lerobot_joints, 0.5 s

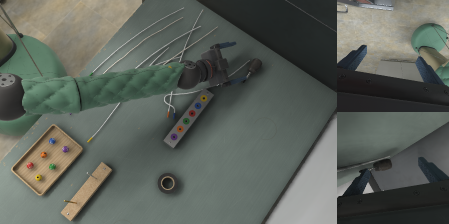R joints 94 -22 -121 48 5 5 -53, 865 592 35, 31 87 -39, -86 43 28, 108. L joints 118 5 61 133 53 88 35, 153 641 321, 0 0 -100, 0 -100 0, 110. Torso joints 515. Camera 1042 65 1135, -19 21 -96, 71 71 2
{"right_j1.pos": 94.4, "right_j2.pos": -22.4, "right_j3.pos": -120.6, "right_j4.pos": 48.0, "right_j5.pos": 4.5, "right_j6.pos": 5.5, "right_j7.pos": -53.5, "right_grip.pos": 98, "left_j1.pos": 118.2, "left_j2.pos": 5.2, "left_j3.pos": 61.5, "left_j4.pos": 133.4, "left_j5.pos": 53.1, "left_j6.pos": 87.7, "left_j7.pos": 35.0, "left_grip.pos": 100, "t1.pos": 515.4}

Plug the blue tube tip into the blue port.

{"right_j1.pos": 93.5, "right_j2.pos": -22.4, "right_j3.pos": -119.1, "right_j4.pos": 46.4, "right_j5.pos": -4.4, "right_j6.pos": 6.5, "right_j7.pos": -46.3, "right_grip.pos": 98, "left_j1.pos": 118.3, "left_j2.pos": 5.2, "left_j3.pos": 61.3, "left_j4.pos": 133.3, "left_j5.pos": 52.9, "left_j6.pos": 87.7, "left_j7.pos": 35.0, "left_grip.pos": 100, "t1.pos": 513.9}
